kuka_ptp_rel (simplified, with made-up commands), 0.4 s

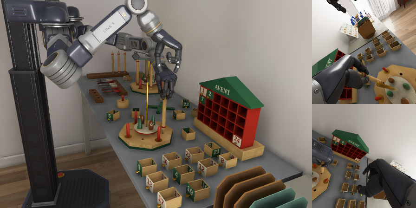R joints 76 82 -49 87 75 -92 3, 483 -451 372, 0 0 -100, 100 0 0, 22, tips 15 21 124, 15 73 126, 7 43 74, -10 40 66, -21 39 59. L joints -22 81 -76 46 70 -55 5, 510 -281 211, 3 -3 -100, -46 89 -4, 6, tips 16 -36 124, 24 -52 125, 6 -61 125, -10 -43 56, -22 -42 51. Torso joints 579. Base. Camera 293 -1262 568, 17 91 -37, 98 -17 4

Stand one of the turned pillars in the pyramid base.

R: GRIP(22.5)
L: PTP_REL {A1 -0.27, A2 0.03, A3 -2.25, A4 2.40, A5 -7.01, A6 -0.67, A7 14.67}
L: GRIP(0.0)
